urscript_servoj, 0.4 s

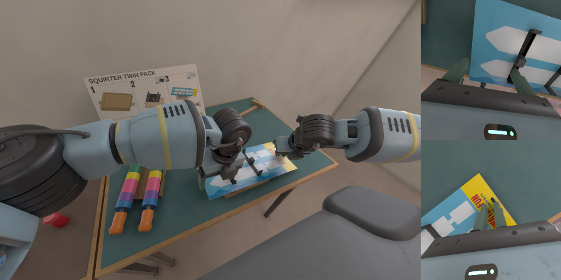R joints 111 86 -92 131 -123 74 76, 436 -423 33, 36 -18 -92, -43 -90 1, 14. L joints 125 -13 -98 80 -85 89 92, 410 -134 60, -1 11 -99, -1 -99 -11, 93. Torso joints 324. Base. Head -22 45. Camera 215 -31 464, 65 -27 -71, -38 -93 0
servoj([1.9341, 1.5014, -1.6117, 2.2861, -2.1547, 1.2865, 1.3344]) # right
rq_move(222) # right
servoj([2.1870, -0.2263, -1.7041, 1.3958, -1.4878, 1.5488, 1.6086]) # left
rq_move(39) # left
set_torso([0.324])
set_base([0.000, 0.000, 0.0000])
set_head([-0.3897, 0.7897])

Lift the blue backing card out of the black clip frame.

servoj([2.1867, -0.2333, -1.7091, 1.3897, -1.4900, 1.5519, 1.6097]) # left
rq_move(46) # left
